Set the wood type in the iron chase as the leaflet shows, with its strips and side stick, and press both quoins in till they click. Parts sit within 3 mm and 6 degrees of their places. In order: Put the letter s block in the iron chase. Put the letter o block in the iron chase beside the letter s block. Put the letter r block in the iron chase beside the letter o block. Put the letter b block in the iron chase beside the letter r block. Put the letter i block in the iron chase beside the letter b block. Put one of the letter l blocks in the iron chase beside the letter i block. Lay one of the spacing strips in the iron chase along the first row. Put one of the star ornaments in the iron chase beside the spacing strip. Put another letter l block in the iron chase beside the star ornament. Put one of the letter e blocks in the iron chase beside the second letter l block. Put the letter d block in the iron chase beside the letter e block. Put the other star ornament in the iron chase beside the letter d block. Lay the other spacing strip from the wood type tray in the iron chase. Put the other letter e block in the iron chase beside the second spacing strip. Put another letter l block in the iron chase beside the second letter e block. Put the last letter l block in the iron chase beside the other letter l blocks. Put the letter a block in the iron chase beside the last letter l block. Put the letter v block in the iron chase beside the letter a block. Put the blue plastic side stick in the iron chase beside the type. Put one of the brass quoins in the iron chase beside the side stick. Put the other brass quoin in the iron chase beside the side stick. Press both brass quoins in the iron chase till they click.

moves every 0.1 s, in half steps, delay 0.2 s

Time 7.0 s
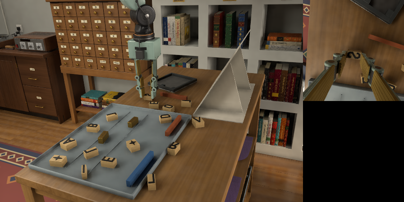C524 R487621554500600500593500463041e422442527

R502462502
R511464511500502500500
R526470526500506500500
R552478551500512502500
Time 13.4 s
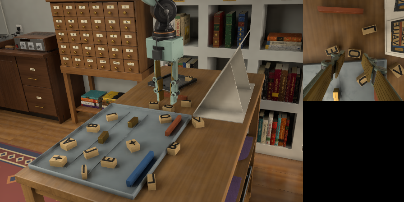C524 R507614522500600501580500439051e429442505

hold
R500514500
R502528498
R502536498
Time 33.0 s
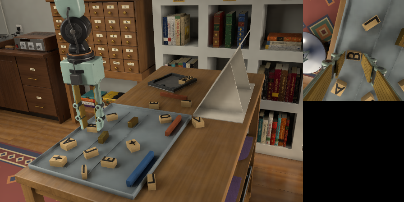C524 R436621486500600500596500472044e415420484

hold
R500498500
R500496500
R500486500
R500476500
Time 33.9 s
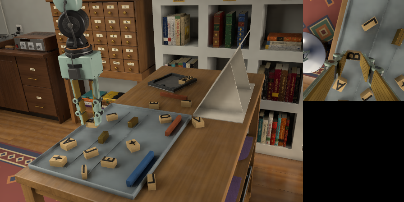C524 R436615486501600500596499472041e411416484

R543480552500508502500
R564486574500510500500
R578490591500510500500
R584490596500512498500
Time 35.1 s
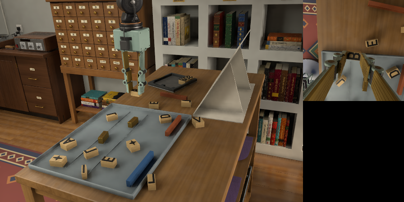C524 R477606534498600499587501450041e413424513

R584508596504512496500
R584508596505512494500
R584510596505512494500
R583510598505512494500
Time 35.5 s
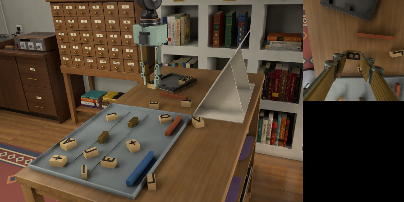C524 R495607555498600498582501443041e419436525

R585510598503512494500
R582512596503512494500
R571514583505512494500
R558516564505510494500
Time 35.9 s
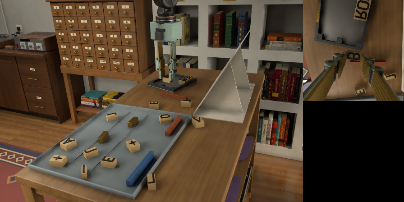C524 R512608576498600498576501435041e426453535

R542516544
R526518526504502496500
R511514509
R504508500
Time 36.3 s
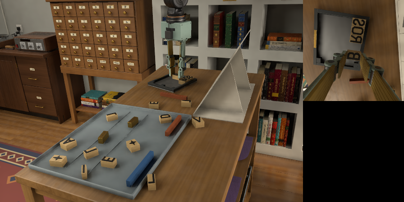C524 R523612589498600499572500431041e430470543

hold
hold
R500500500
hold
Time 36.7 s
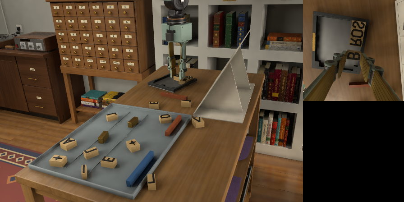C524 R523613589500600500572500431041e431471543

R500504500
R502512500
R504524502
R505532507
R509532509500500498500
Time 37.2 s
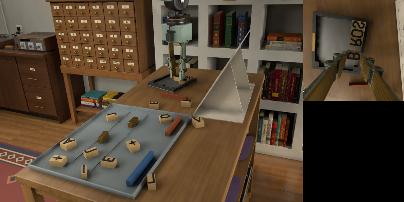C524 R523613589499600500572500431041e431472543

R509522509
R509512507
hold
R504502500
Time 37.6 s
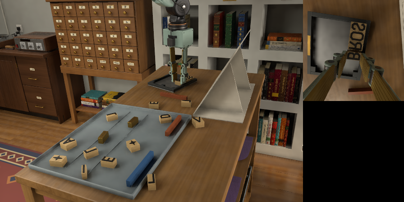C524 R525620591499600500572500431041e433478545

R502502500
hold
hold
hold
R502500500500500500514
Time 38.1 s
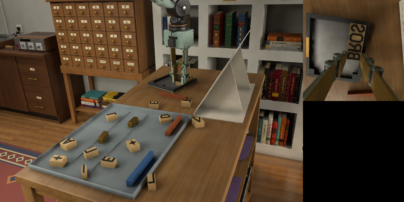C524 R526621591500600500572500431041e433479545

R502500500500500500506
hold
hold
hold
hold
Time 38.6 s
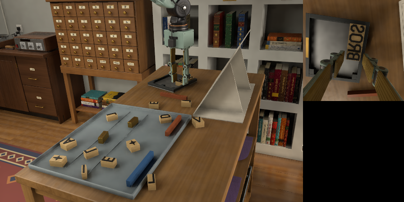C524 R526621591500600500572500431055e433480545

hold
R500498500
R500490500
R500476500
R495468491
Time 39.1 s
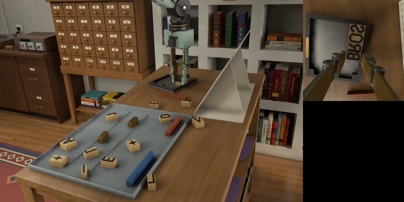C524 R526621591500600500572500431047e433479545

R488468479500502500500
R474474451500506500511
R459478420500508502500
R446482393500510502500
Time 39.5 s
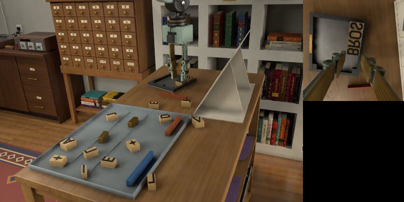C524 R524615588501600500571500430047e432473543

R439486382500512502500
R435486378500512502500
R437488378498512504500
R437490378497512506500
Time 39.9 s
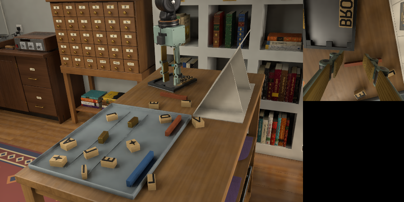C524 R513611566502600501566500425058e428454532

R437492376497512506500
R437492376496512504500
R437494378496512504500
R437498378495512506500
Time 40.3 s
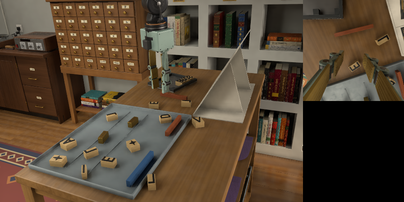C524 R500609540502600502559500419058e423438517

R437498376497512506500
R437500376497512506500
R437500376496512504500
R439500378496512504500
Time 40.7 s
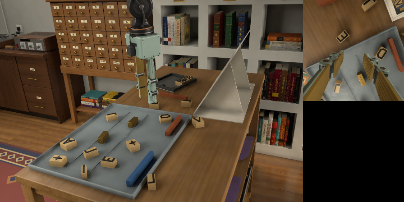C524 R488609517502600502552500415058e419428502

R437500378498512504500
R437502376498512504500
R437504376496512504500
R437504378496512504500
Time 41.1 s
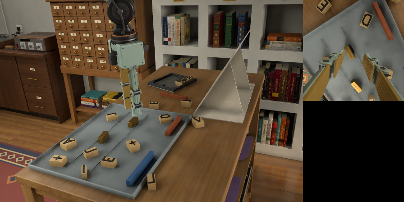C524 R473608487502600502544501410058e416421485

R437504378496512504500
R437506376498512504500
R439508376498512504500
R439508376496512504500
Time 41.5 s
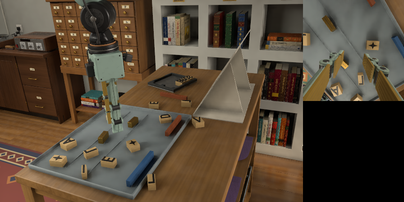C524 R459609461501600502536501407058e412417467

R437506378496512504500
R442508386496512504500
R453510403496510502500
R464512430496508502500
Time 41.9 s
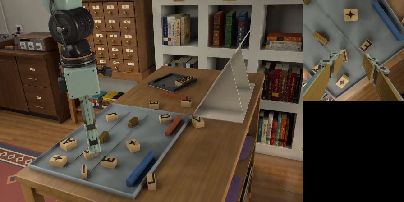C524 R446611436501600502527502404058e407415447

R476514454
R490514475496502504500
R499512490
hold
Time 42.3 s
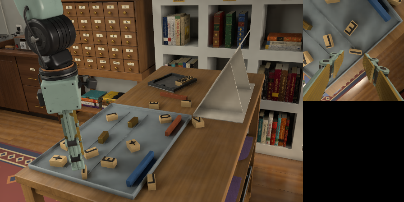C524 R439613422501600502522501403058e404416435

hold
hold
R500512500500502500500
R500524502500504500495
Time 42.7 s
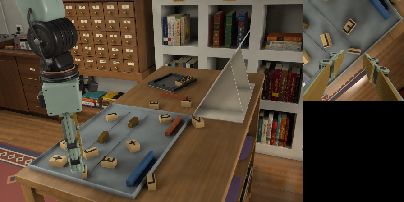C524 R439614422500600500522500402058e405417434

R500532502
R500528500
R500518498
R500508500500500500484
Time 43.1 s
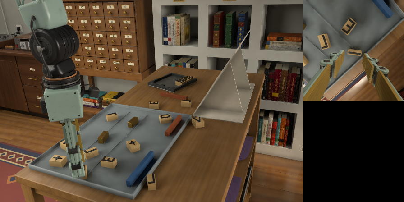C524 R439619422500600500520500402053e408420433

hold
R500500500
hold
hold
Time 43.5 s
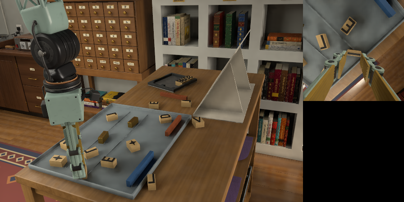C524 R439621422500600500520500402041e410422433

R500498500
R500496500
R500486500
R500476500
R500466500
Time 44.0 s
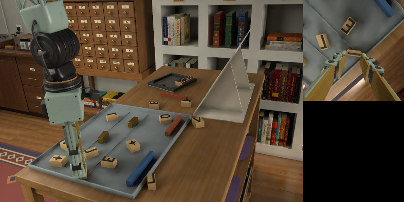C524 R439620422500600500520500402041e409422433

R502462502
R509466515500498500500
R515472532500496500500
R532482563500494500500
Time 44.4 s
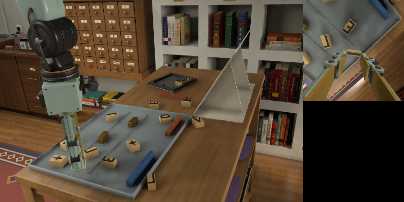C524 R440613422500600500521500402041e405417435

R546486591500490500500
R554490611500488500500
R558492616502488500500
R557492618504488500500
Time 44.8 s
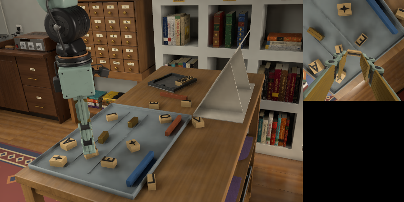C524 R445609434500600499525499403041e405414446

R559494620504488498500
R559496620504488498500
R559496618504486496500
R559498620504486498500
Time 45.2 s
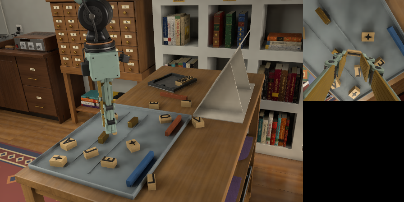C524 R459607462499600498534498406041e410415465

R557500620506488499500
R559502620506488499500
R559500618504488496500
R557500618504488496500
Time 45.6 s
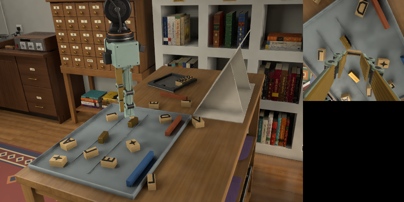C524 R471607487499600498543499410041e414419482

R557504618504488498500
R559504618504486498500
R561506620504486496500
R559506620504488496500
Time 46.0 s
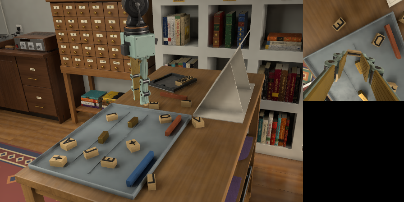C524 R483607512498600498551499414041e417425498

R559506618504488496500
R561506618504488496500
R559508618504488496500
R559510618504488496500
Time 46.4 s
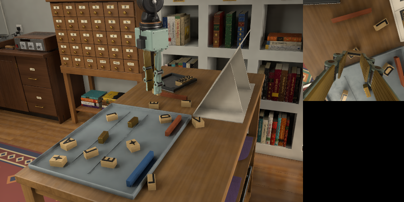C524 R496608537498600498559499419041e421434514

R561510618504486496500
R561508618504486496500
R558510616504488496500
R551512601504490496500
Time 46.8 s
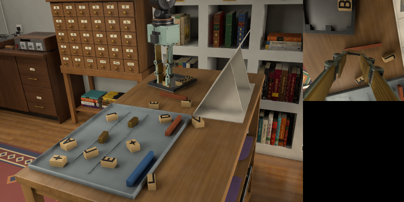C524 R506609559498600498565500424041e425447528

R543514580505492494500
R529514553505494494500
R517514532
R509512513504498498500
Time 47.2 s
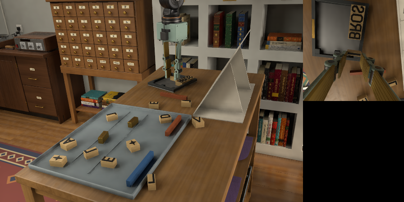C524 R518611582499600498571500430041e429462540

R506508503
R502504498
hold
hold
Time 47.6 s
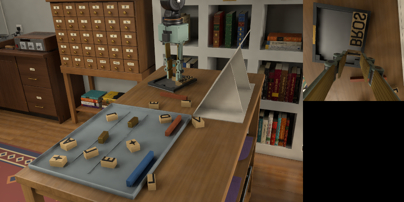C524 R519613585500600500572500431041e429466542

hold
R502512500
R502524502
R506534505
R507532507
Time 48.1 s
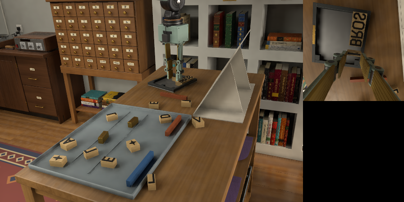C524 R519614585500600500572500431041e430466541

R509522507
R509512507
R506504505
R504506502
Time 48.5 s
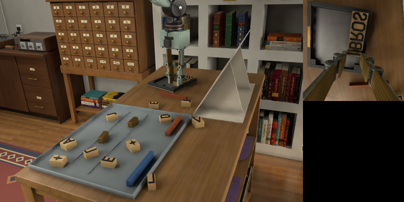C524 R521620586499600500572500431041e432472543

R502502500502500498500
hold
hold
R502500502498500500514
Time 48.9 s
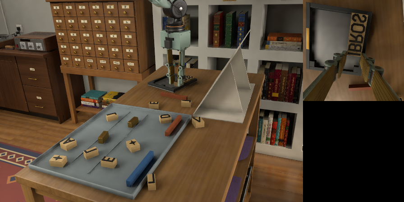C524 R521621587499600500572500431041e432473543

R502500500498500500506
hold
R500500500
hold
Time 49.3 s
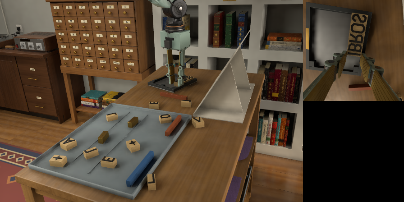C524 R522621587500600499572500431043e432473543

R500498500
R500494500
R500482500
R498470498
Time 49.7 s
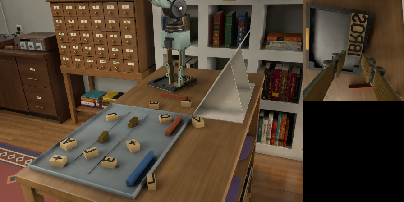C524 R522621587500600500572500431047e432473543

R487464487500508500500
R474464472500520500511
R449468445500540500500
R427474421500558502500
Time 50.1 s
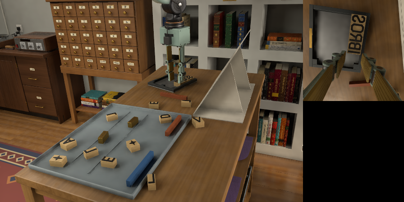C524 R521616586500600500571500429047e430468542

R410480405500568502500
R405484399500572502500
R403490397500574504500
R403492397499574506500
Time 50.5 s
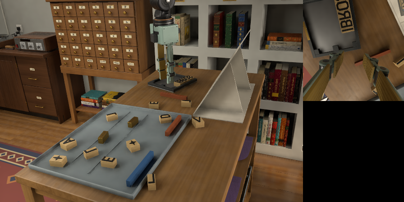C524 R509611573501600500545500411058e424449534

R403496395497574508500
R403498395497574508500
R405502397497574506500
R403504397497576506500
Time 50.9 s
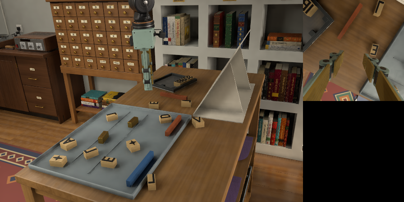C524 R486609549502600502485502401058e416431522

R403504397497574506500
R407508399497572506500
R420512412497562506500
R434514430497550506500
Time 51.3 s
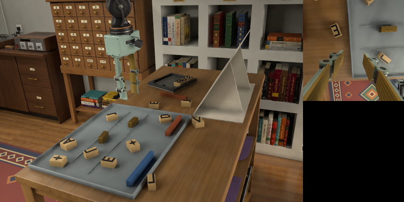C524 R466609527502600502435503424058e411420510

R456518454497534506500
R472520471497522506500
R489518487
R496510496
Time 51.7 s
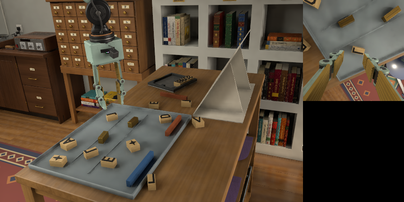C524 R452611511502600502412503453058e409417501

R500504500
hold
hold
hold
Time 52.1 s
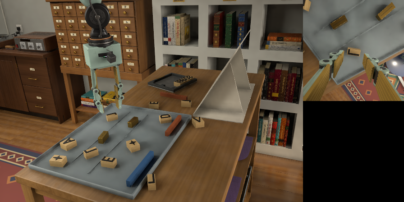C524 R450614510500600501410500457058e411418501

R502512498498502500500
R502524498498504500495
R502532500
R500528500
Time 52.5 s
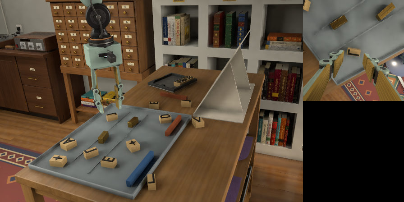C524 R450615510500600500409500457058e412419501

R502518500
R502508500500500498484
hold
hold
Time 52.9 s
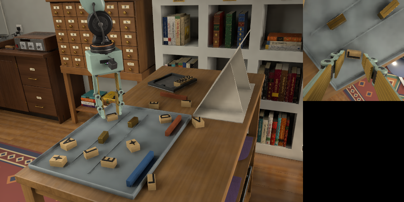C524 R451621510500600500409499459053e416424502

hold
hold
R500498500
R500494500
R500486500
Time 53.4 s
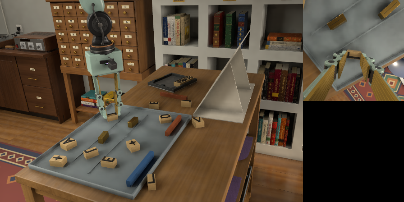C524 R451621510500600500409500459041e416424502

R500476500
R498466500
R500460500
R511462511500492502500
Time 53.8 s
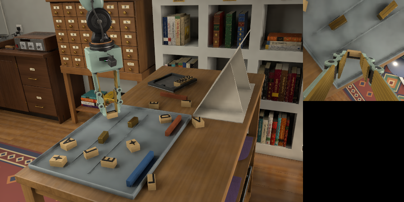C524 R451617510501600500409500459041e414421502

R526466526500480502500
R549476553500460502500
R569484577500442500500
R584492592500432500500
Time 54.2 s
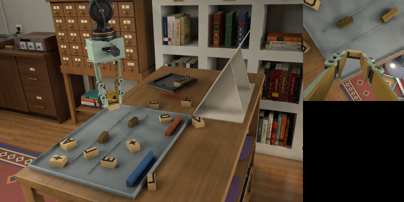C524 R454609513500600500414500449041e409416502

R588494596502428498500
R589496599504426498500
R589498599504424496500
R591502599504424496500
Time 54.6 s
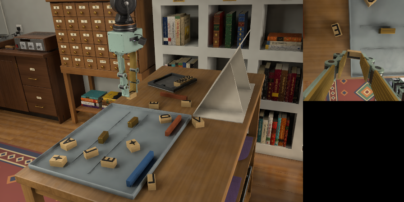C524 R472607532498600498449498414041e412422513

R591504599504426496500
R591506599505426494500
R589508599505426494500
R589510599505426494500
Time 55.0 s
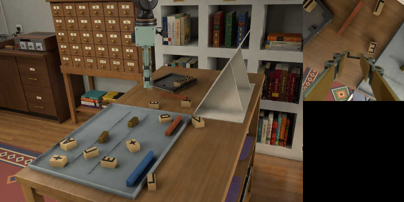C524 R488607551497600498496498400041e417434524

R590514597505428494500
R579516584504436496500
R564516566505448494500
R542520544507466495500
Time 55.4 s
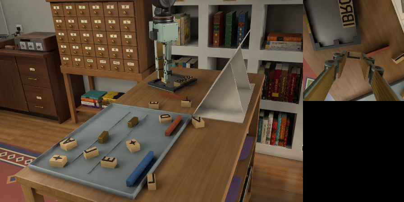C524 R507608572497600498549500413041e424450535

R526520528505480494500
R513516513505490494500
R504510504
hold
